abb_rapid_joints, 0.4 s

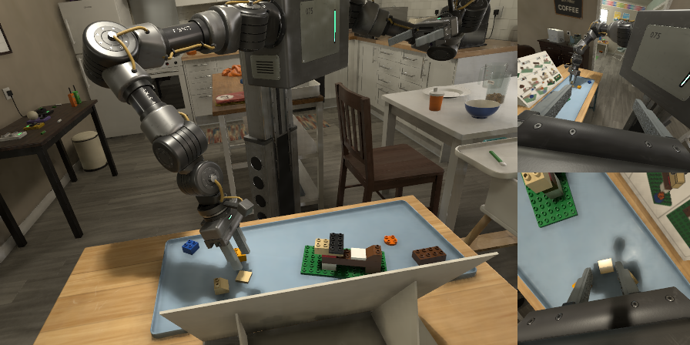R joints 72 96 -118 106 -28 -4 -112, 291 -583 68, 27 13 -95, 43 -90 0, 42. L joints 60 33 -39 115 -67 43 -119, 375 53 438, -51 -83 -22, -84 54 -6, 110. Torso joints 834. Camera 743 -934 568, -64 62 -46, 73 68 -10
T_ROB_R: MoveAbsJ [71.9,96.0,-118.4,106.4,-28.2,-3.8,-111.7], vmax, fine, tool0;
T_ROB_R: g_MoveTo 41.8;
T_ROB_L: MoveAbsJ [60.4,33.2,-39.5,114.8,-66.5,42.6,-119.4], vmax, fine, tool0;
T_ROB_L: g_MoveTo 110.0;
Set_torso [834.0];

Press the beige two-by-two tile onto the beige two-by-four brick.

T_ROB_R: MoveAbsJ [66.9,90.3,-123.4,101.5,-17.7,-3.4,-111.1], vmax, fine, tool0;
T_ROB_L: MoveAbsJ [60.3,33.3,-39.4,115.1,-66.4,42.6,-119.2], vmax, fine, tool0;
